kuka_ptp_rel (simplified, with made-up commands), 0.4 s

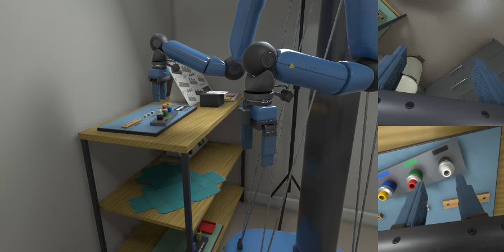R joints 19 6 111 0 -113 18, 449 -342 990, 6 -2 -100, 61 79 2, 43. L joints 0 -23 129 0 -106 0, 288 215 939, 0 0 -100, 0 100 0, 94. Torso joints 795. Base. Camera 578 749 1200, -21 -93 -30, -97 24 -5

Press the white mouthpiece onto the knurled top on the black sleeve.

R: PTP_REL {A1 6.26, A2 -3.09, A3 9.37, A4 -0.01, A5 0.01, A6 -7.52}
R: GRIP(60.4)
L: PTP_REL {A1 0.05, A2 0.20, A3 -0.20, A4 0.01, A5 -0.07, A6 -0.05}
